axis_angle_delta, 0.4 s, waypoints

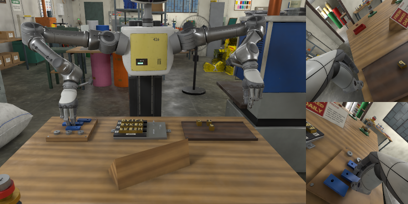R 480 -399 36, 2 -1 -100, 99 -14 2, 20, tips 15 31 134, 26 67 135, 7 68 135, -11 44 69. L 604 371 132, 0 0 -100, -100 9 0, 14, tips 15 -29 134, 16 -73 136, 7 -47 80, -11 -43 71. Base. Camera 1478 -184 478, -93 14 -34, 15 99 0

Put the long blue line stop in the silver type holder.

right position: 0.1 0.0 0.2; rotation: -0.44 -0.90 0.04 0.2; gripper: 0.5; thumb: 0.1 1.6 -0.5; index: -0.1 -0.7 -0.3; middle: 0.0 -0.6 -0.3; ring: 0.0 0.1 -0.5
left position: 0.0 0.0 0.0; thumb: 0.0 0.0 0.0; index: 0.0 0.0 0.0; middle: 0.0 0.0 0.0; ring: 0.0 0.0 0.0
base: 0.0 0.0 0.0
